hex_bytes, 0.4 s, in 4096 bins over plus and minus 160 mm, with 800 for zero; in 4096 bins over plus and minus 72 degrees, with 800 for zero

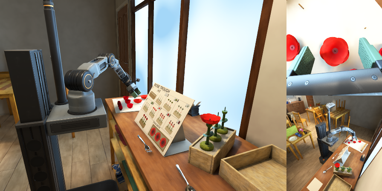R -52 411 1413, 62 77 -17, -25 -1 -97, 94. Base. Camera 500, 0 28 96, 100 0 0

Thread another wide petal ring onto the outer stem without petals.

78C7C18378158097E2014800800800
